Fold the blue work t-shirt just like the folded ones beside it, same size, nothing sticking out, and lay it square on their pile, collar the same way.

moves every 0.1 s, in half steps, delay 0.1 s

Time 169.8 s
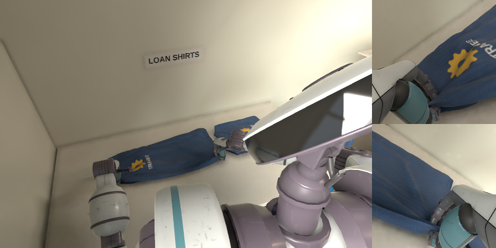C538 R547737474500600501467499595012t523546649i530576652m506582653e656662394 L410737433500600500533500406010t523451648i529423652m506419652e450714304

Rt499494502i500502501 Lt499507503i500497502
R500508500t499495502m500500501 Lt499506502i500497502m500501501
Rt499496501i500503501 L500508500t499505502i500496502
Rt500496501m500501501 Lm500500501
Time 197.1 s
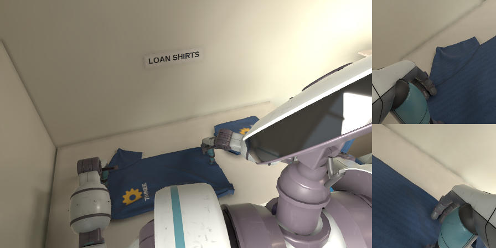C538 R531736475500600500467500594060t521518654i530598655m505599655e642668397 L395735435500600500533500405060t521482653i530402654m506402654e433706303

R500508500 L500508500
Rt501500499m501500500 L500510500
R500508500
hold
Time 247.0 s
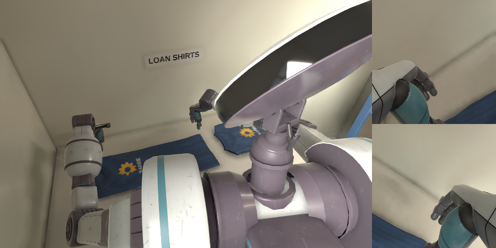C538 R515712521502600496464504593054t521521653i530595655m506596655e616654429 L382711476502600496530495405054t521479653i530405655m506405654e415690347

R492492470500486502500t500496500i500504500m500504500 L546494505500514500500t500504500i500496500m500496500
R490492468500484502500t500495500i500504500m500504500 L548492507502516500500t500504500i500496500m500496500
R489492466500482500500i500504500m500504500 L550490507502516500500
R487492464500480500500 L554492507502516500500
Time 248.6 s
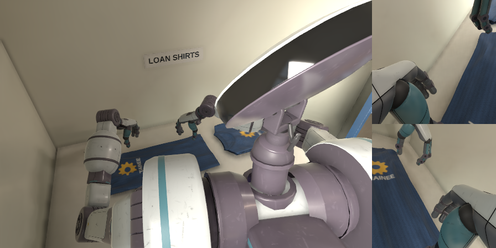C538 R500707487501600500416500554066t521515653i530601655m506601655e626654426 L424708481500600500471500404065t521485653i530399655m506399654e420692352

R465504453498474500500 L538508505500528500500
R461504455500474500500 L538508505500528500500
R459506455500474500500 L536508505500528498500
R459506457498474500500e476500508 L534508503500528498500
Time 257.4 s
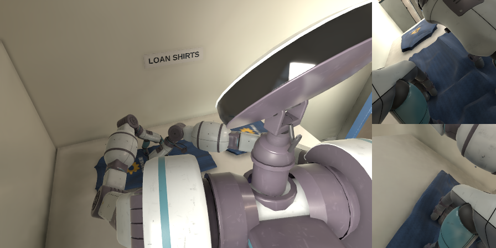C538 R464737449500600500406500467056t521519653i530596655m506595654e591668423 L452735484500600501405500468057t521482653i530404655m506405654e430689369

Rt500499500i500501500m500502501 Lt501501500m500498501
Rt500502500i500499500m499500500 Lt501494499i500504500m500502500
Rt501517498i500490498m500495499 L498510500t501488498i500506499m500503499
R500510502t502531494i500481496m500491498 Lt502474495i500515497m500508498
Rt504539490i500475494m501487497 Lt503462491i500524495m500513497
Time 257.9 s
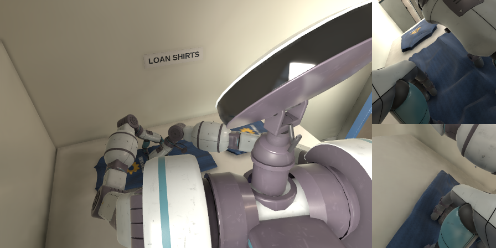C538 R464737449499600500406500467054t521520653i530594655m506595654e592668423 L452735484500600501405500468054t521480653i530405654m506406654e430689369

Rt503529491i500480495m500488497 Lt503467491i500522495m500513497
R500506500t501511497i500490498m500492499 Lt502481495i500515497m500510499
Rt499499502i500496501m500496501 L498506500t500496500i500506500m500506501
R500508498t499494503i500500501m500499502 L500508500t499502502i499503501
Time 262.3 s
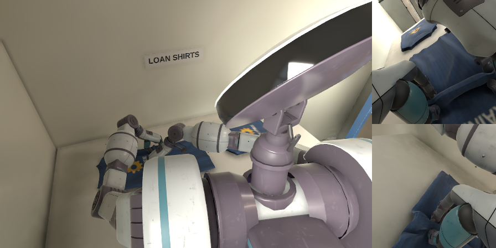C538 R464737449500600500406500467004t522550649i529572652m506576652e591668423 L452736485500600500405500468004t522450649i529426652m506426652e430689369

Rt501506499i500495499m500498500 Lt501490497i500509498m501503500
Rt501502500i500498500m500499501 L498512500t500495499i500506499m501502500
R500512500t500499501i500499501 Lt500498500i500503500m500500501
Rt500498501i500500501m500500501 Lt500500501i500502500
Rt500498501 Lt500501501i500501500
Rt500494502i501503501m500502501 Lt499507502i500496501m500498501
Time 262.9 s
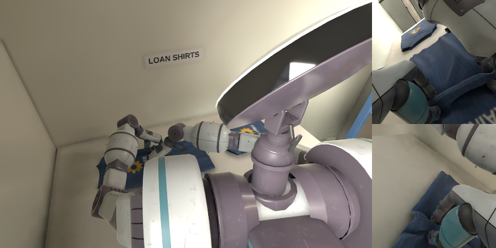C538 R464737449499600500406500467006t521547651i529572653m506576653e591668423 L452736485500600501405500468005t522452651i529427653m506426653e430689370

L498512500t499503501i500498501m500499501
Rt501502500i500499500m500500501 Lt500495499i500502500m500501500
R502512500t501509498i500496499m500498500 Lt501488496i500507498m500503499
Rt501512496i500493498m500497499 L498510500t501486496i500508498m500504499
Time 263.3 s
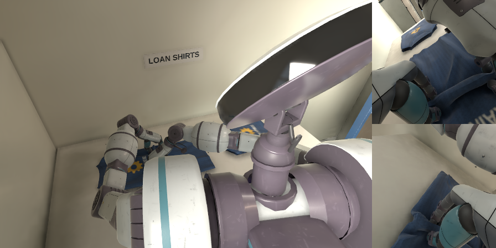C538 R464737449500600500406500467008t521546652i530572654m506576653e591668423 L452735485500600501405500468006t522453652i529427654m506426653e430689370

R502510502t503521492i500487495m500493498 Lt503478492i500514495m500507498
Rt503523490i499485494m500492497 Lt503475490i500516494m501508497
R502510500t504530486i499480491m501490496 Lt504469486i500520492m501510496
Rt504530486 Lt504469485i499521491m501511495
Rt505531486 Lt504469485
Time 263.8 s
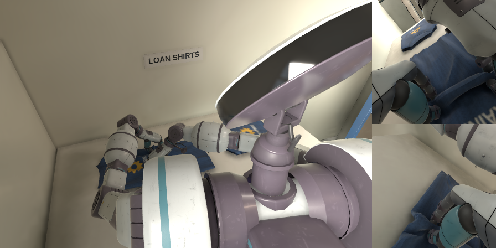C538 R464737449500600500406500467002t521549651i529571653m506573653e591668423 L452735485500600500405500468003t522451652i530428653m506428653e430689369

Ri500479492
R500512500i500479491m500490496 Lt504469485i501522491
L498512500t504468485
Rt504532485i499478491
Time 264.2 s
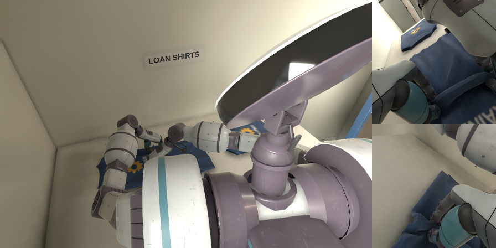C538 R464737449500600500406500467002t522550651i530571653m506573653e591668423 L452735484500600500405500468002t522451651i529428653m506429653e430689369

R502512500m500490496 Lm500511496
Lt503468485
Rm500489496
Li497522491m501511495
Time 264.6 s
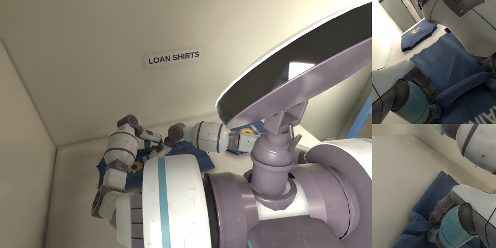C538 R464737449500600500406500467001t523549652i533569654m506573653e591668423 L452735485500600501405500468002t523451652i532428654m506429654e430689370

hold
R502506500t504533485 L498506498
R502496500 L498496500
R500488500i495479490 L498486500t504467484i500523490
R498478500t504533484i495478490m501489495 L498478500502498500500
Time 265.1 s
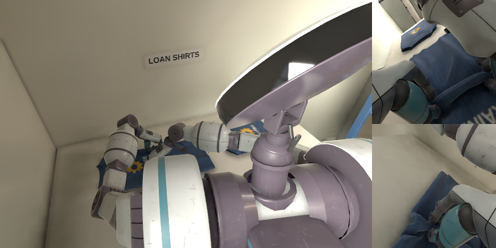C538 R464736449500600500406500467001t523549652i534569654m505572653e592668423 L452735484500600500405500468002t522451652i529428654m506429653e429689369

R498472498t504533484 L498472500
R500472498 L498472498502500502500
R500470498 L500470498
R500468500 L500470498
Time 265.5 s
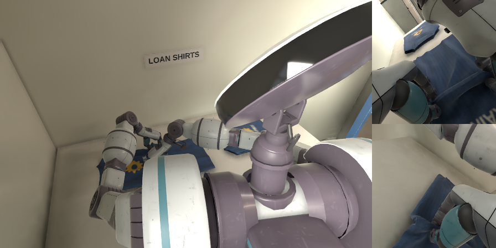C538 R463731449500600500406500467001t518550652i524570654m505571653e592666425 L451729485499600502406500467002t522451652i530428654m506429653e428688369

R498468500 L498468500500500500500
R498466498 L496466498502500500500
R498460498e502478512 L498464498
R498458498e502476514 L498462498502500500500
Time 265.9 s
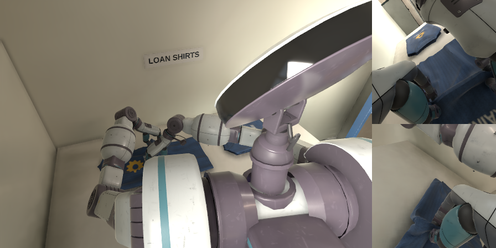C538 R463723449500600500406500467001t518550652i525570654m505571653e593663426 L451721484499600503406500467002t522451652i530428654m506429653e426686369

R498458498e500478510 L498458498
R498460498e500482508 L498460498502500502500
R498456500e500480510 L498454500
R498458498 L498458498502500500500
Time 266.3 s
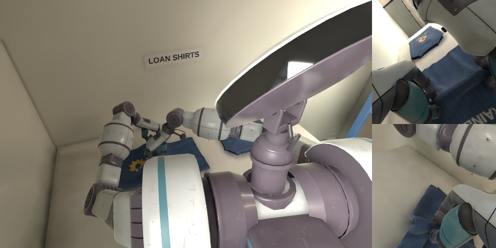C538 R463713449500600500406500467001t519550652i525570654m505571653e593658429 L450712484498600505406500467002t522451652i530428654m506429653e424684369

R498456498 L498456498502500500500
R498452500 L498454498504500502500
R498454498 L498454498
R498454498498500498500 L498456498502500500500
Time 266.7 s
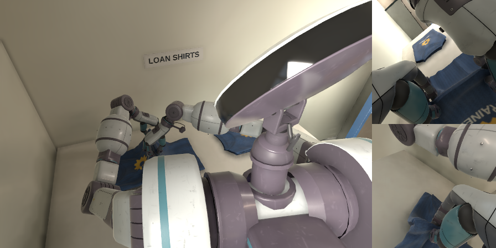C538 R462703449500600500406500467001t519550652i525570654m505571653e594654431 L450702484497600507406500467002t522451652i530428654m506429653e422682370

R496452498 L498454500504500500500
R496454498 L498456500
R498456498e500474510 L498456498502500502500
R498454500e500472512 L498454498502500502500
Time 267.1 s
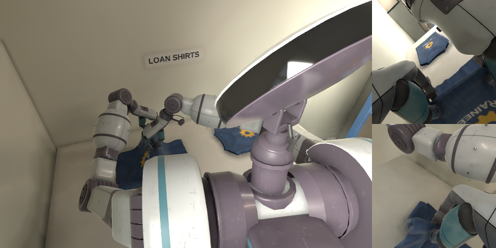C538 R462693448501600500406501467001t519550652i525570654m505571653e593649433 L449692484497599510406500467002t522451652i530428654m506429653e420679371

R498456500e500476508 L498456498502500502500
R498458498e498480506 L498460498502500500500
R498456500e498478506 L496458500504500500500
R498462498500500500500e498480506 L498462498
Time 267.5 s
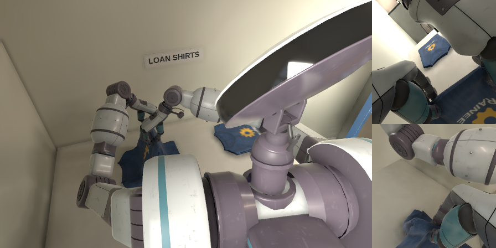C538 R461683449501600500406500467001t519550652i525570654m505571653e592644435 L449682484496599512406500467002t522451652i530428654m506429653e418676373

R498464498 L500464498502500502500
R498462500 L500464500
R500466500 L498466500502500500500
R500470500 L498470500502502500500
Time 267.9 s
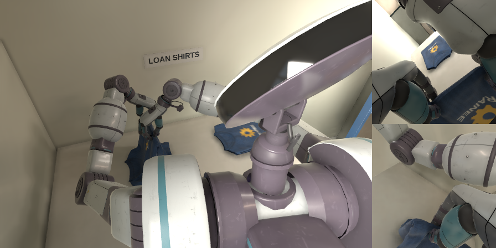C538 R461675448500600500406500467001t519550652i525570654m505571653e592640436 L449674483495599514406500467002t522451652i530428654m506429653e417673375

R498470500 L498472500
R498472500 L498472498502500502500
R498476498 L498476498
R498478498 L498478498
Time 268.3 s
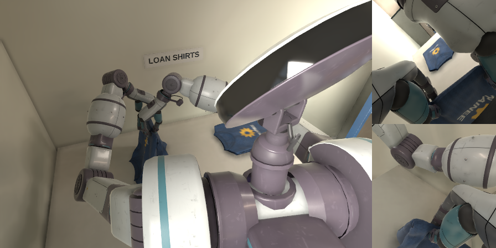C538 R460668448500600500406500467001t519550652i525570654m505571653e591636437 L448667483494599515406500467002t522451652i530428654m506429653e416671376

R500484500 L500486500
hold
R500500500
L500500500502500500500
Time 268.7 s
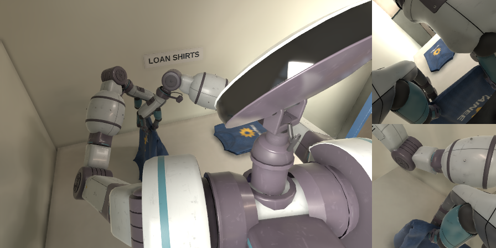C538 R460665448501600500406500467001t519550652i525570654m505571653e590635437 L448664483494599515406500467002t522451652i530428654m506429653e416670377

L500498500
hold
hold
hold
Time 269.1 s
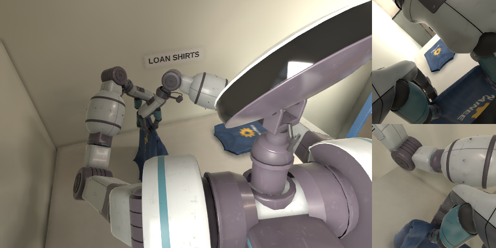C538 R460665448501600500406500467001t519550652i525570654m505572653e590635438 L448664483494598516406500467002t522451652i530428654m506429653e416670377

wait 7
R510496504 L510496504
R520492508 L520492508
R528488510 L528488510
R532490512 L532488512
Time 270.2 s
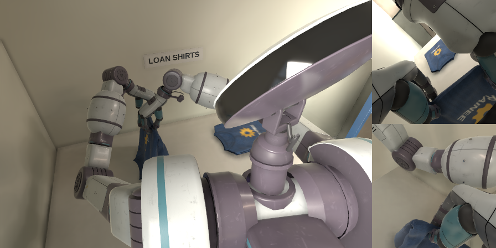C538 R462665449501600500406500467001t519550652i525570654m505572653e592635438 L450663484494599516406500467002t522451652i530428654m506429653e417670378

R534490511e532492502 L534490511
R538492513500500500500e536492501 L536492513
R540492513 L540492513
R544494515 L544492515
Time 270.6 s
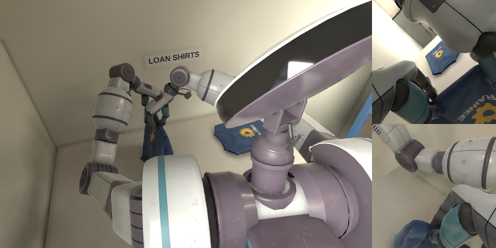C538 R470662452500600500406500467001t519550652i525570654m505572653e599634438 L457661486494599516406500467002t522451652i530428654m506429653e420669382

R546496517 L546496517
R548498517500500502500 L550500517500500502500
R550504517498500504500 L552504517500500504500e532504524
R554506519498500504500 L552504517500498504500
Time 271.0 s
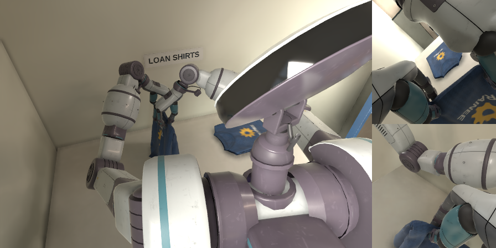C538 R479662455499600500406499467001t519550652i525570654m505572653e607635437 L467661490494599516406499467002t522451652i530428654m506429653e425669387

R552508519498500504500 L554506517500500504500
R550508517498500504500e548508489 L550508517500500504500
R546512515498500504500i504476490e546508487 L548512517500498504500
R544514515498500504500 L544514515498498506500
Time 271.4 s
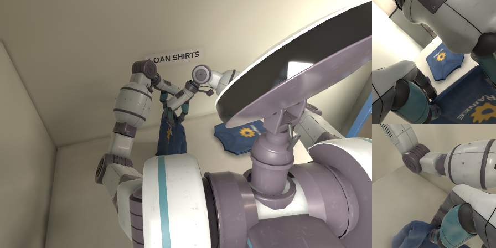C538 R491663459496600499406495467001t519550652i525570654m505572653e618637435 L478662494490598515406496467002t522451652i530428654m506429653e432669392

R540518515498500504500 L540516513498500506500
R538524515498500504500t507534484 L536524513498500506500
R534530511498500506500 L534530513
R530530512498500506500 L532528512500498504500
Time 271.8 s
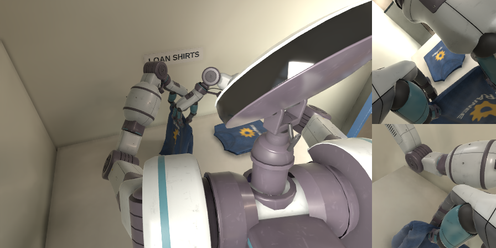C538 R499667462492600497406492467001t519550652i526570654m505571653e626641431 L487666497486598513406491466002t522451652i530428654m506429653e437668395

R526528510498500504500 L526528508500498506500
R522528510498500504500 L524528508
R520526508 L520528508498500502500
R516524506498500502500 L516524506498500504500
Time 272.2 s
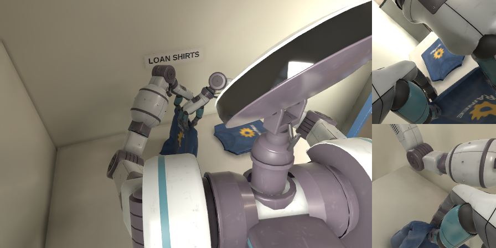C538 R505674464488599496406487467001t519550652i526570654m505571653e631646428 L493672499483598513407488465002t522451652i530429654m506429653e441670396

R510514504 L508512504
hold
hold
hold
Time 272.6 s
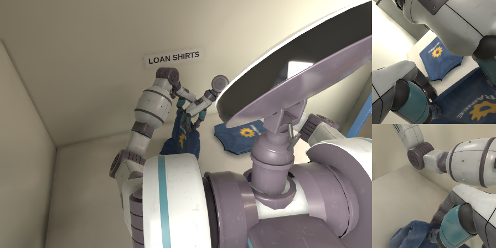C538 R508677465487599495407486467001t519550652i526570654m505571653e633648426 L495676500481597512407486465002t522451652i530429654m506430653e443670397

hold
R500500500
hold
hold
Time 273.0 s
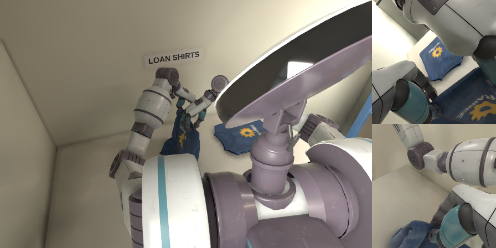C538 R507677465487599495407486467001t519550652i526570654m505571653e633648426 L495676500481597512407486465002t522451652i530429654m506430653e443670397

hold
R508508502500500502500 L508508502
R516518506e516504492 L516518506500500502500
R522526510500500502500 L522528508
R524526512500500504500 L526526510498500504500
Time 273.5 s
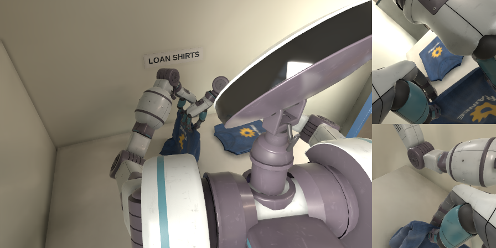C538 R509679465486599495407486467001t519550652i526570654m505572653e634649425 L496678500481597512407486465002t522451652i530429654m506430653e444671397

R526532510 L528530510
R530534512498502504500 L530532512500498504500
R532536514 L532538512500498504500
R534538513500500504500 L538538513500500504500
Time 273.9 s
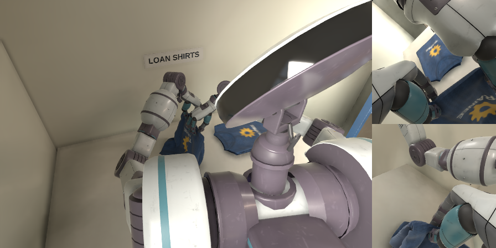C538 R514686468484599494407483468001t519550652i526570654m505572653e638652422 L502684503478597511408483465002t522451652i530429654m506430653e448672398

R536540513500500504500 L538538513498500504500
R540540515498500504500 L538540513
R542542515498500504500e522514482 L540542515500500504500
R540542515498500504500e522512484 L540542515500498506500m500511495
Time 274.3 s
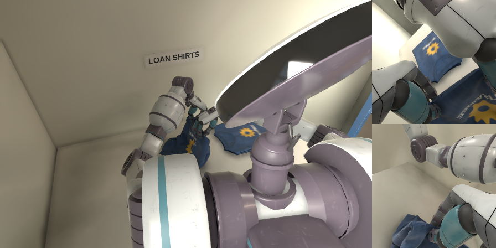C538 R522694471481598494407480468001t519550652i526570654m505572653e643657418 L510693506476597509409480465002t522451652i530429654m506430653e455673400

R540542513498500504500 L542540513
R542540513500500504500 L542540515498500504500
R540536515500500504500 L542536513498500504500t504466484
R538536515498500504500 L540534513500500504500
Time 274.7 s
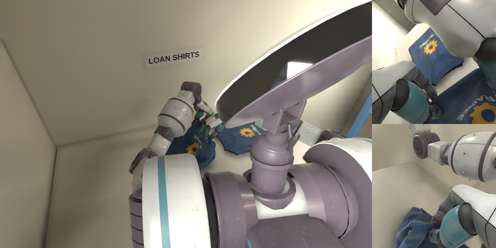C538 R531703474477597493408476468001t519550652i526570654m505572653e647660414 L519702509472596507410477464002t522451652i530429654m505430653e462674402

R536536513498500504500 L536536511500500504500
R534532513 L534532511500500504500
R532528514500500502500 L532526514500498504500
R530524512 L528524512
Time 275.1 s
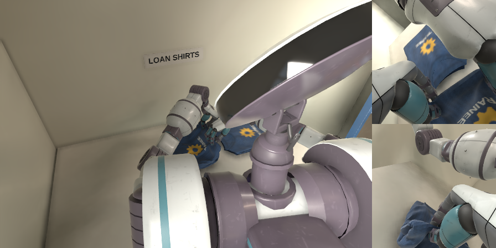C538 R539710477475596491409473468001t519550652i526570654m505572653e649663411 L527709512469595507410474464002t522451652i530429654m505430653e470673405

R526524508498500502500 L526522508500500502500
R520518508e506500494 L520518508
R510510504e506498498 L514510506500500502500
R502502502e504498500 L504502502
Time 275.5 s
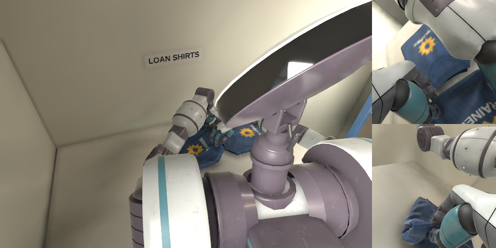C538 R545716479473596490410471468001t519550652i526570654m505572653e650664409 L533714514468594506411472464002t522451652i530429654m505430653e475672406

R500502498500500500500e502500498
R500498500
hold
hold
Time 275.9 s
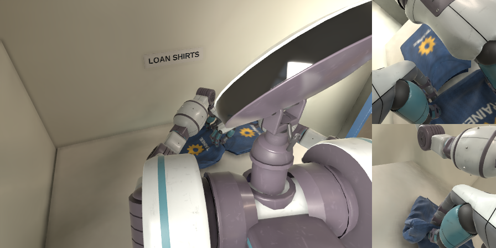C538 R545715479473596491410471468001t519550652i526570654m505572653e650664409 L533714514467594506411471463002t522451652i530429654m505430653e476672407

hold
hold
hold
R506500506500500502500 L506500504
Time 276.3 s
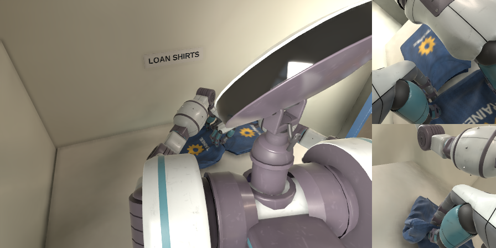C538 R545716479473596491410471468001t519550652i526570654m505572653e650664409 L533715514467594506411471464002t522451652i530429654m505430653e476672407

R512498512 L512498512502500502500
R516498518500500504500 L518496518
R520498522500498504500 L522498520502498502500
R522498522498498502500 L522498520502498504500
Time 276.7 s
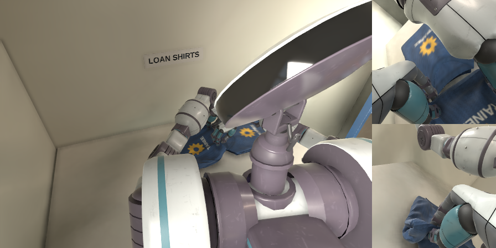C538 R547715481471595491410470468001t519550652i526570654m505572653e650664409 L535714516466594506412471463002t522451652i530429654m505430653e479670408

R520496522498500502500 L520496520502498504500
R518496518500500502500 L518496518
R514498514500498502500 L514500512500500502500e512480512
R508498508 L508498508e502486508
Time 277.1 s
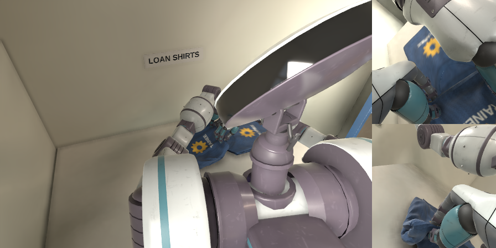C538 R551715485469595490411467468001t519550652i526570654m505572653e649663411 L540714520464593506413469462002t522451652i530429654m505430653e485666411

R502500502 Le498494502
hold
hold
hold
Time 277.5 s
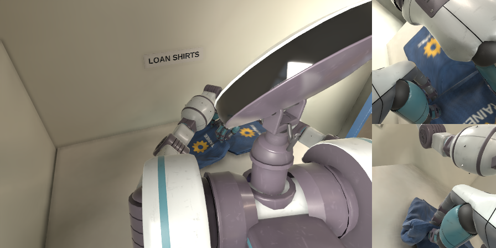C538 R552715486469594489412467467001t519550652i526570654m505572653e648663411 L540714521464593507413469462002t522451652i530429654m505430653e485664412

hold
hold
B500498500
B501495500
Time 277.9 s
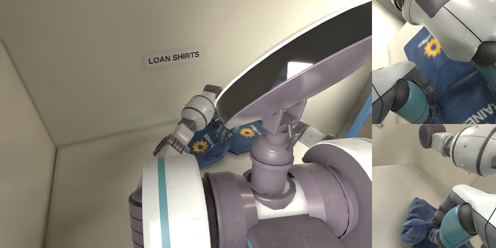C538 R552715486469594489412467467001t519550652i526570654m505572653e648663411 L541714521464593507413469462002t522451652i530429654m505430653e485664412

B503490500
B504486500
B505481500
B506477500
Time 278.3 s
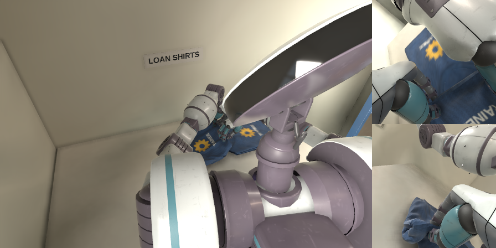C538 R557715488469594489411467467001t519550652i526570654m505572653e652663413 L545713523464593507413469462002t522451652i530429654m505430653e488664414

B507473501
B508470501
B509468500
B510466500
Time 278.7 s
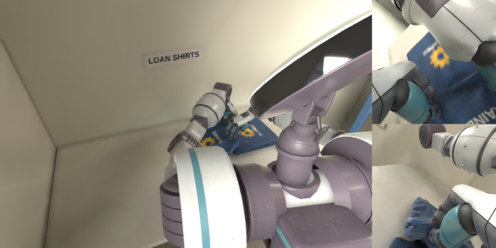C538 R568714493469594489412467467001t519550652i526570654m505572653e662663417 L556713528464593507413469462002t522451652i530429654m505430653e499664418

B510464500
B510462501
B510462501
B510463500
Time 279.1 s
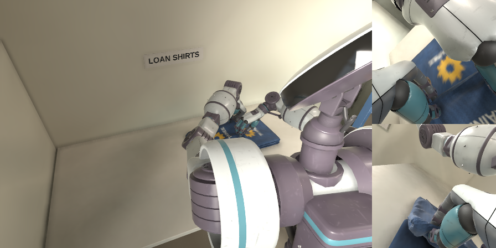C538 R583715499469594489412467467001t519550652i526570654m505572653e677663423 L571714534464593507413469462002t522451652i530429654m505430653e514664424

B510464500
B510465500
B509466501
B508469500
